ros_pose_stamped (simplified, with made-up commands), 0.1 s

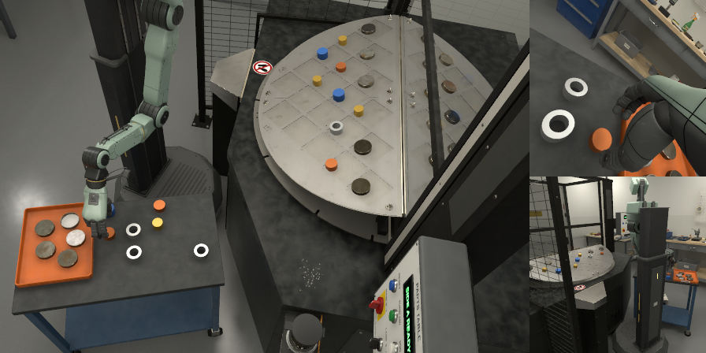R 121 -567 808, 0 0 -100, 33 -94 0, 67, tips 19 13 149, 31 99 150, 8 99 150, -13 48 79. Base. Camera 842 -1142 2292, -15 56 -81, 92 39 9
pose: {position: {x: 0.1212, y: -0.5672, z: 0.8081}, orientation: {x: -0.986, y: -0.167, z: -0.001, w: 0.002}}
gripper: {position: 0.0668}
thumb: {thumb_x: 0.0193, thumb_y: 0.0132, thumb_z: 0.1485}
index: {index_x: 0.0310, index_y: 0.0988, index_z: 0.1499}
middle: {middle_x: 0.0082, middle_y: 0.0992, middle_z: 0.1497}
ring: {ring_x: -0.0133, ring_y: 0.0483, ring_z: 0.0794}
base: {forward: 0.0000, left: 0.0000, turn_left: 0.000}

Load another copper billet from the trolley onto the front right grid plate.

pose: {position: {x: 0.1210, y: -0.5678, z: 0.8018}, orientation: {x: -0.986, y: -0.167, z: 0.000, w: 0.002}}
gripper: {position: 0.0620}
thumb: {thumb_x: 0.0193, thumb_y: 0.0172, thumb_z: 0.1485}
index: {index_x: 0.0310, index_y: 0.0953, index_z: 0.1499}
middle: {middle_x: 0.0082, middle_y: 0.0957, middle_z: 0.1497}
ring: {ring_x: -0.0133, ring_y: 0.0484, ring_z: 0.0788}
base: {forward: 0.0001, left: 0.0001, turn_left: 0.000}
